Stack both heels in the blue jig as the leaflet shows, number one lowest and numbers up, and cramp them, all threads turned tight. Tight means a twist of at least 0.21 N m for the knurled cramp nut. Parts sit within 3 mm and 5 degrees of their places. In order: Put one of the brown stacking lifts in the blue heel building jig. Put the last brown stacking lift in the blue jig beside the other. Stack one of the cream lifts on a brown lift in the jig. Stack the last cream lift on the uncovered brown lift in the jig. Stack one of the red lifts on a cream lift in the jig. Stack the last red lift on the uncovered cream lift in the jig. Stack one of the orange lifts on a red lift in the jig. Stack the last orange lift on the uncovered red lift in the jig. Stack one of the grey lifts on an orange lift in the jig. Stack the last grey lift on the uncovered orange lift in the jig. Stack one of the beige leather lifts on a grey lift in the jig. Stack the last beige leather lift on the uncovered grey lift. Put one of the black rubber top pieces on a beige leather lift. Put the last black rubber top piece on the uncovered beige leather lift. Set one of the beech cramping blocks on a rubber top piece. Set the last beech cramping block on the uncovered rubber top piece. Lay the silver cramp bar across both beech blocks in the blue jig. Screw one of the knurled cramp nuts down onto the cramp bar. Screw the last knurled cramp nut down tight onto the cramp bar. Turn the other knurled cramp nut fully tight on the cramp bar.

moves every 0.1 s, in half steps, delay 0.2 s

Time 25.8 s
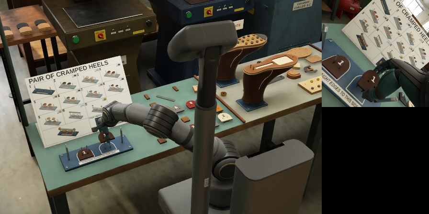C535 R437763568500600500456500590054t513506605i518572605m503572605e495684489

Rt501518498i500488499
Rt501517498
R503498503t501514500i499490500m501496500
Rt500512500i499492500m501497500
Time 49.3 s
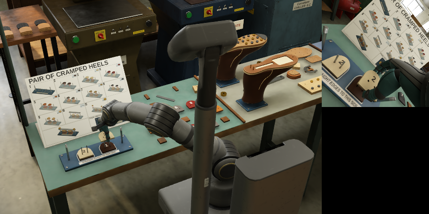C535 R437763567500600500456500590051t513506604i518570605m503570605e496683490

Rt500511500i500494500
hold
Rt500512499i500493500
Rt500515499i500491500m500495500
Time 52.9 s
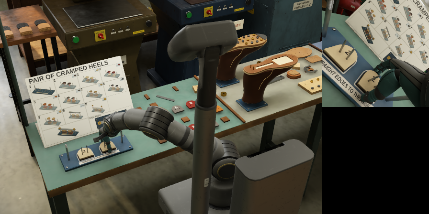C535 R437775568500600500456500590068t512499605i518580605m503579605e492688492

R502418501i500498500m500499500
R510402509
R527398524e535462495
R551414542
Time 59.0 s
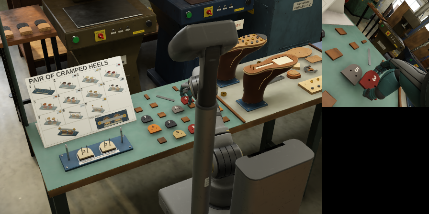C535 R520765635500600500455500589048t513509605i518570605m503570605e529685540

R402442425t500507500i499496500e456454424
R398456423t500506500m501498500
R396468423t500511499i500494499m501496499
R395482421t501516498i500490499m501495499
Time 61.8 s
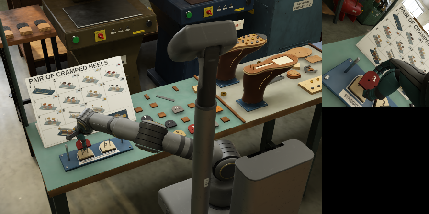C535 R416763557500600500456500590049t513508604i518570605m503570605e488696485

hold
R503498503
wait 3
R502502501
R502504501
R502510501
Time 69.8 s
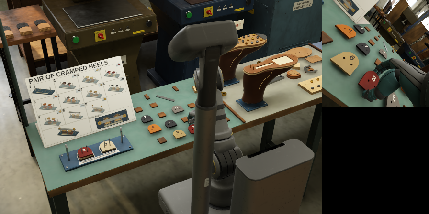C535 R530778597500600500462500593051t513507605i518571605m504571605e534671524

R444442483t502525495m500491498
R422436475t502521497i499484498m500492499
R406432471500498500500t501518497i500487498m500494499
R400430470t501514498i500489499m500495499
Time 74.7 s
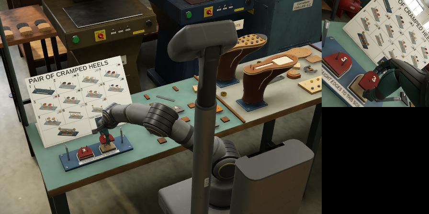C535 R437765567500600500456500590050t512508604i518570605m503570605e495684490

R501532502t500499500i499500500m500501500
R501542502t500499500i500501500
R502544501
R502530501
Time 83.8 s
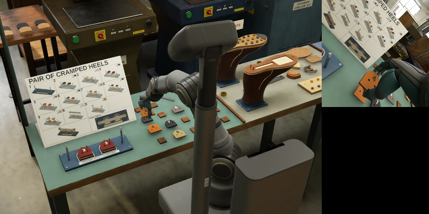C535 R474750588500600500456500590047t513508604i518569605m503568605e516668502

R382500438t501510500i499495500
R382498436t501511500i499494500m501495500
R382498436
R382500436t500513499
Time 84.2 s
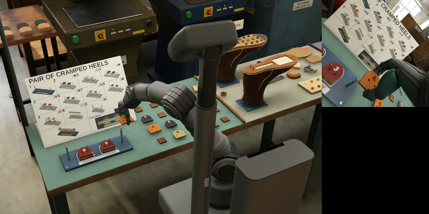C535 R452750577500600500456500590048t513508604i518569605m503569605e505675493

R382502436t500516498i500491499m500493499
R384508436t500517498
R395524443m500493498
R409542451t500514498i499492499
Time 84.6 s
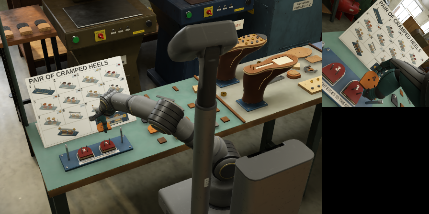C535 R431751565500600500456500590047t513509605i518569605m503569606e496684487

R442554468t500512499i499494500m501494499
R473556485t500510499i499495500m501495499
R493542496t500510499
R499526502
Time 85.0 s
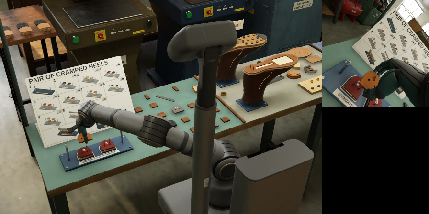C535 R416758557500600500456500590047t513509605i518569605m503568605e489693486

Rt500511499
R503504503t500512499i500494499
hold
hold
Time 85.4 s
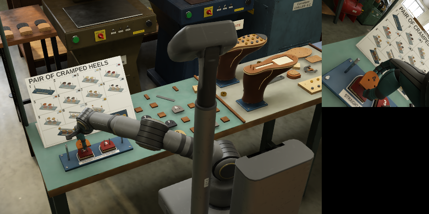C535 R415763557500600500456500590047t513508605i518569606m503568605e488695486

hold
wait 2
Rt501511499i499495500
R504498501
hold
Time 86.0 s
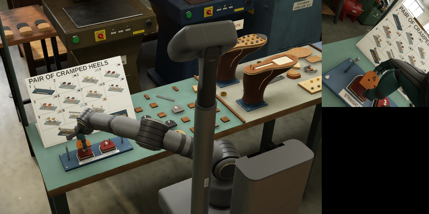C535 R416763557500600500456500590047t513508605i518569605m504568605e488694486

hold
hold
R501502502
R501506502500498500500
R501512502
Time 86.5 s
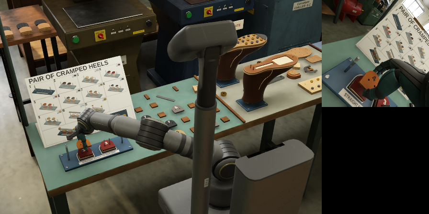C535 R416763557500600500456500590047t513509604i518569605m504568605e488694486

R503514503
R501510502
hold
R502500501
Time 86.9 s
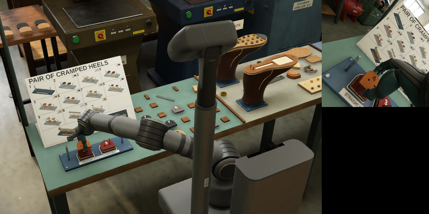C535 R416765557500600500455500589047t513509604i518569605m504568605e488695487

hold
hold
R502512501t499508500i500495500m500496500
R501526502t500503500i500498500m500499500
R501536502t500499500i500501500m500501500
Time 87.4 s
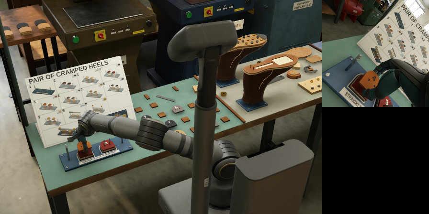C535 R416765557500600500455500589047t513509604i518569605m504569605e488695487

R501536502t500499500i500501500m500501500
R502526501
hold
hold
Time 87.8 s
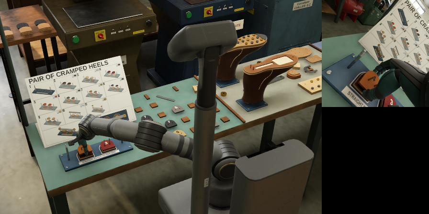C535 R416772557500600500455500589051t513507605i518571605m503570606e487698487

hold
R502498501t500494500i499507500m500508500
R502494501t500492500i499509500m500510500
R502478501t500494500
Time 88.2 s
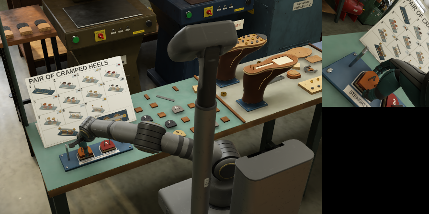C535 R416772557500600500455500589053t513506605i518572606m503571606e487698487

R499460502t499498500i500502500m500502500
R499432502e512478493
R505414503
R529408516
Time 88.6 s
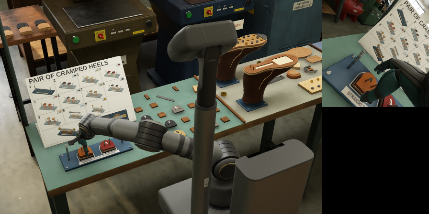C535 R416766557500600500455500589065t513500605i517579606m503579606e488695487

R557418534
R584444551
R598468559501502498500
R607488563
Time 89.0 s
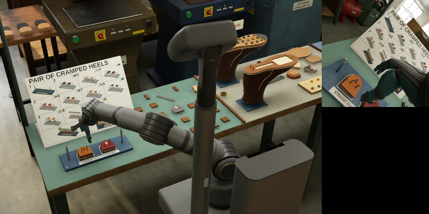C535 R424752562499600500455500589065t512501605i517578606m503578606e494686487

R609496566
R611498566500502500500
R611500566
R611500566498502499500
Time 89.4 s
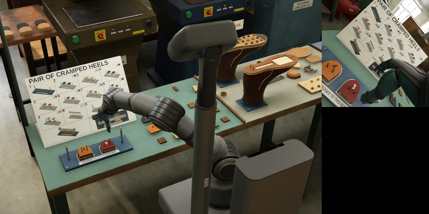C535 R443750573500600500456499590065t512501605i517578606m503578606e502677492

R611500566
R609504566e543478542
R609512564500502500500
R603530562
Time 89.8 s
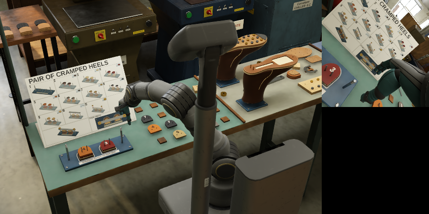C535 R463751585500600500457500590065t512501605i517578606m503578606e511671500

R596550558
R580568548500502500500
R563578537
R541572523
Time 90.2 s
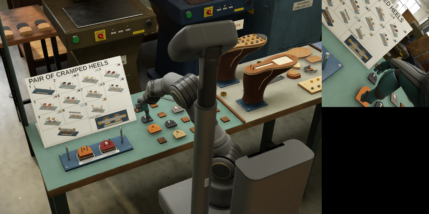C535 R480759595500600500457500590065t512501605i517578606m503578606e517670511

R525558515
R513538507
R505522503
R502510501
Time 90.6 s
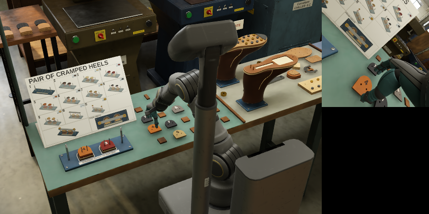C535 R485770598500600500458500591065t512501605i517578606m503578606e520673519

hold
hold
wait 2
R502512501500498500500t500502500i501499500m500498500
R502526501500496500500m500499499
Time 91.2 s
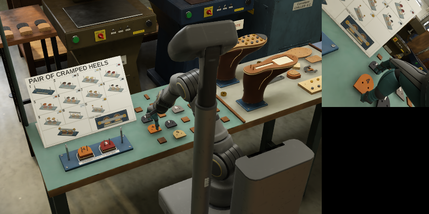C535 R485771598500600500458500591065t512501605i517578606m503578606e520673520

R504536501t501511500i500493500m500496499
R502536501t501500500i500501500m500500499
R500524500t500510500i500494500m500496500
Rt500496500i500501500m500500501
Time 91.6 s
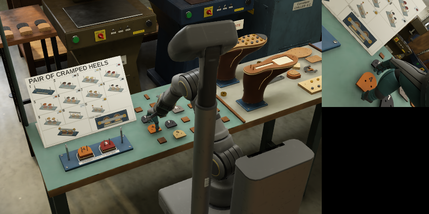C535 R486776598500600500456500590055t513507605i518574606m503575605e523675525

hold
Rm500502500
hold
R502500501
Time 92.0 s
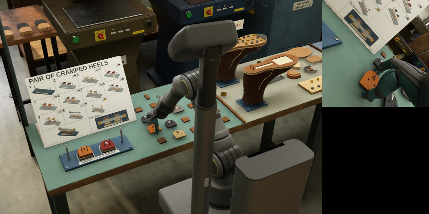C535 R486778598500600500456500590059t513503605i518575606m503576605e523675526

hold
Rt500503500i500497500m500495500
R500502500
Rm500495500
Rt500503500i500497500m500496500
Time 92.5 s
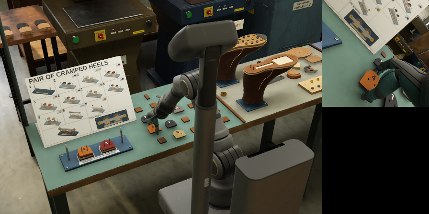C535 R486778598500600500456500590055t513505605i518573606m503573605e523675526

R502496501t500503500i500497500
R502488501i500496500
R498472499t499498500i500501500
R493452496t500509499i500495499m500497499
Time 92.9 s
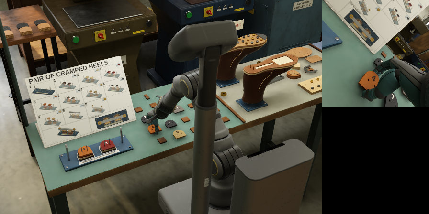C535 R486777598500600500456500590050t513507605i518570606m503569605e523675526

R484428490t501520498i500489499m500493499
R472408482t502528495i499483497m500491498
R456400472t501525496m500491498
R438404461m500489498
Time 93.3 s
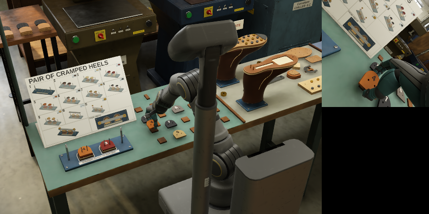C535 R483766597500600500456500590047t513509605i518569605m503568605e519672517

R422424450501500498500t501519497i500487499m501490499
R406446440t501516498i500489499m501493499
R398470434t500513498i500492499m501494499
R394486431t500510499i500494499m500495499e449522441
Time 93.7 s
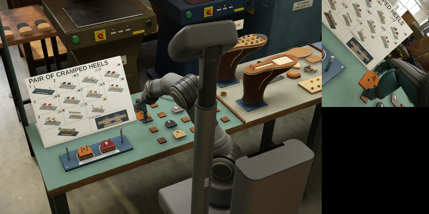C535 R470752588500600500456500590046t513509605i518568605m503568605e514670503

R394498431t500509499i500495499m500496499e446530444
R392504430i500495500e447536449
R399518436e449540458
R411536444e451544466
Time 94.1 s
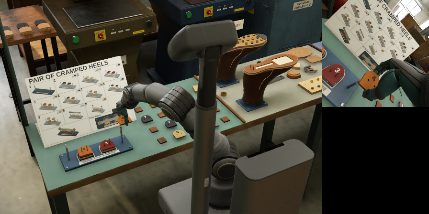C535 R451751576501600500456500590048t513508604i518568605m503568605e505674493

R436550458t500511499m500495499
R465556476i500494499
R487546493
R499532502
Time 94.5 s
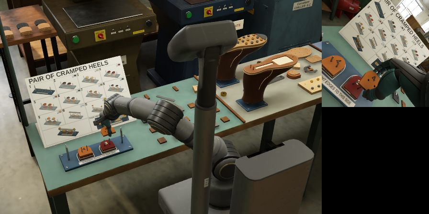C535 R438758567501600500456500590047t513508604i518568605m503568605e497682488

R501516502
Rt500510500i499495500
Rt500509500m501496500
hold
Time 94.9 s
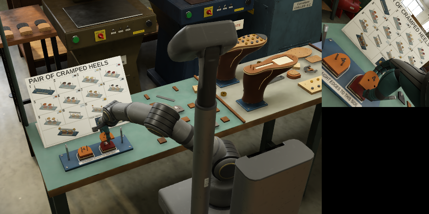C535 R438763567501600500456500590047t513508604i518568605m503568605e496683489

Rt500511499m501495499
Rt501514499i500492500m500494499
R501500502
R499504504i500492499
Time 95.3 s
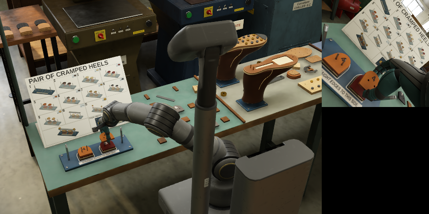C535 R438763567500600500456500590047t513508605i518568605m504568605e496683489

R499506504t500513499i500493499
hold
R501506502t500512499i499494499m500495499
R501510502
